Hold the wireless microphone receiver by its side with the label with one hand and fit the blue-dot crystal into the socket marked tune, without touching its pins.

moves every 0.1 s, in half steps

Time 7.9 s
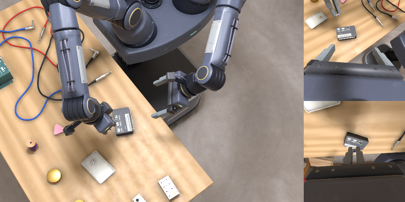C563 R478799384532592524439500579010e447710439 L513792400432574505506500600110e573726470

R505516522523496471500 L437546477499472524500
R501518512517496477500 L435548475497472524500
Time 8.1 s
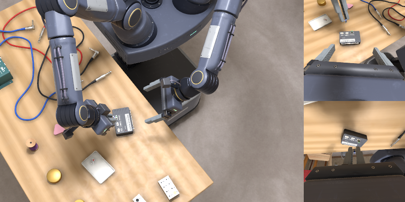C563 R478801386543584534438500578010e444714436 L505799397425566496494499600110e573729468

R500508506509498488500 L437546475495472524500
L451536484497476520500
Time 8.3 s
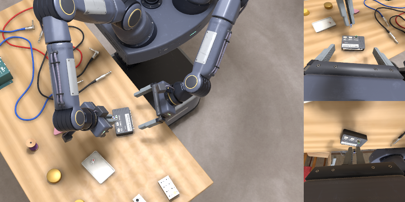C563 R478802386545582536437501578010e442717434 L499803394422561489486500599110e573732466

L476516495498488510500
hold
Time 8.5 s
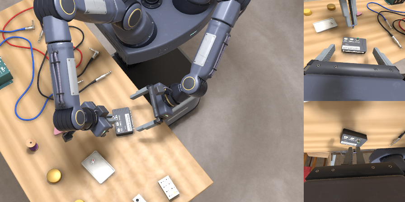C563 R478802386545582536437500578010e442717434 L496805393420557484481500598110e574734465

L500498502
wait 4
R502500502 L500496504
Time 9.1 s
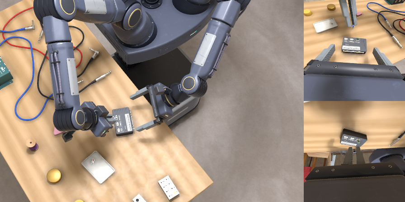C563 R478802386545582536437500578010e442717434 L496805393420557484481500598110e574734465

hold
L500496504
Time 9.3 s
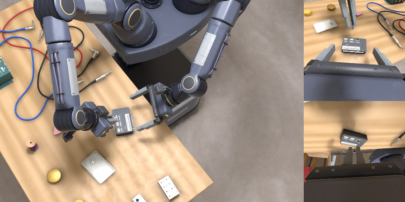C563 R479802386545582536437500578010e442717434 L496805393420557484481500598110e574734465

hold
hold
R502506504 L486522501
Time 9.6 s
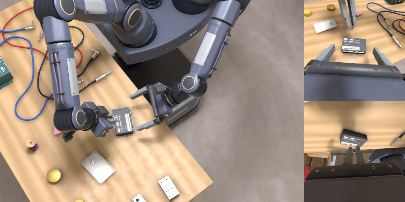C563 R479802386545582536437500578010e442717434 L496805393420557484481500598110e574734465

R502516504 L474544499
R500522504 L470550499
